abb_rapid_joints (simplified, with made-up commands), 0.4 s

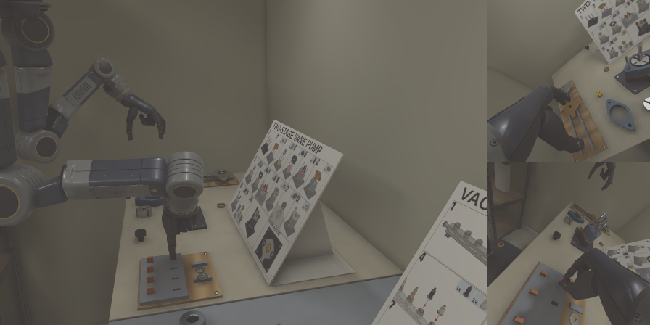R joints 20 14 -11 76 42 -99 -92, 397 -151 898, -9 6 -99, 3 100 6, 0, tips 15 40 124, 17 55 126, 7 44 66, -10 41 58, -21 40 53. L joints 33 -1 11 125 25 -95 -35, 349 343 1052, 1 0 -100, -100 0 -1, 81, tips 15 1 124, 24 -95 126, 7 -95 126, -10 -40 66, -22 -39 60. Torso joints 751. Base. Camera 383 -959 1308, 21 94 -27, 97 -22 -2
T_ROB_R: MoveAbsJ [19.9,14.0,-11.3,76.5,42.5,-99.1,-92.2], v10, fine, tool0;
T_ROB_R: g_MoveTo 0.0;
T_ROB_R: Set_thumb [14.9,39.6,123.8];
T_ROB_R: Set_index [16.6,54.5,125.6];
T_ROB_R: Set_middle [6.7,44.0,65.7];
T_ROB_R: Set_ring [-9.6,40.7,58.4];
T_ROB_R: Set_little [-21.4,40.4,53.3];
T_ROB_L: MoveAbsJ [33.2,-0.9,11.0,125.3,25.4,-94.9,-35.0], v10, fine, tool0;
T_ROB_L: g_MoveTo 80.8;
T_ROB_L: Set_thumb [15.0,1.0,124.1];
T_ROB_L: Set_index [23.6,-94.6,125.6];
T_ROB_L: Set_middle [6.5,-94.9,125.7];
T_ROB_L: Set_ring [-10.2,-40.1,66.0];
T_ROB_L: Set_little [-21.6,-38.8,59.6];
Set_torso [751.3];
Set_base [0.0,0.0,0.0];

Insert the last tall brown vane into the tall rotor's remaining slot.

T_ROB_R: MoveAbsJ [11.3,19.8,-14.4,79.5,43.7,-100.9,-75.9], v200, fine, tool0;
T_ROB_R: Set_thumb [16.7,49.7,120.2];
T_ROB_R: Set_index [18.2,42.6,121.4];
T_ROB_R: Set_middle [6.7,45.0,63.1];
T_ROB_R: Set_ring [-10.5,42.2,56.5];
T_ROB_R: Set_little [-21.4,41.4,51.3];
T_ROB_L: MoveAbsJ [33.2,-0.8,11.0,125.2,25.4,-94.9,-34.9], v10, fine, tool0;
T_ROB_L: Set_thumb [14.7,1.7,124.3];
T_ROB_L: Set_middle [6.6,-95.0,125.7];
T_ROB_L: Set_ring [-10.3,-40.0,65.9];
T_ROB_L: Set_little [-21.0,-39.0,59.1];
